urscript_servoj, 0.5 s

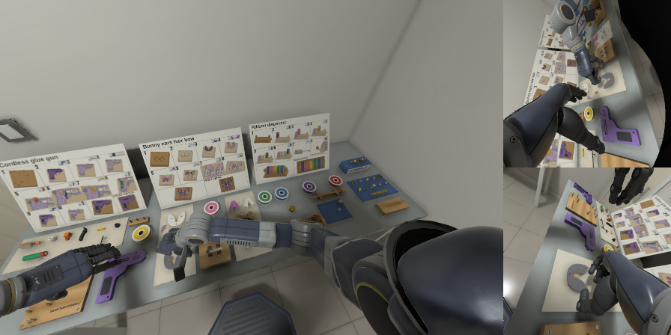R joints -2 35 -69 84 32 -58 2, 356 183 45, 0 3 -100, 34 94 3, 20, tips 17 23 106, 17 71 107, 6 44 74, -10 40 66, -22 39 59. L joints 101 23 -50 121 67 -116 -82, 310 354 178, 27 17 -95, -43 90 4, 96, tips 15 12 123, 21 -106 124, 4 -106 125, -13 -107 122, -28 -104 102. Torso joints 626. Base. Camera 110 -19 687, 66 -18 -73, -26 -96 0
servoj([-0.0430, 0.6160, -1.2096, 1.4686, 0.5562, -1.0155, 0.0370]) # right
rq_move(202) # right
set_thumb([0.017, 0.023, 0.106]) # right
set_index([0.017, 0.071, 0.107]) # right
set_middle([0.006, 0.044, 0.074]) # right
set_ring([-0.010, 0.040, 0.066]) # right
set_little([-0.022, 0.039, 0.059]) # right
servoj([1.7546, 0.4055, -0.8658, 2.1067, 1.1647, -2.0160, -1.4253]) # left
rq_move(0) # left
set_thumb([0.015, 0.012, 0.123]) # left
set_index([0.021, -0.106, 0.124]) # left
set_middle([0.004, -0.106, 0.125]) # left
set_ring([-0.013, -0.107, 0.122]) # left
set_little([-0.028, -0.104, 0.102]) # left
set_torso([0.626])
set_base([0.000, 0.000, 0.0000])

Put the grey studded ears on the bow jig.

servoj([-0.0447, 0.6175, -1.2262, 1.4515, 0.5480, -0.9972, 0.0507]) # right
set_thumb([0.017, 0.022, 0.106]) # right
set_little([-0.021, 0.038, 0.059]) # right
servoj([1.7560, 0.4032, -0.8667, 2.1063, 1.1630, -2.0158, -1.4278]) # left
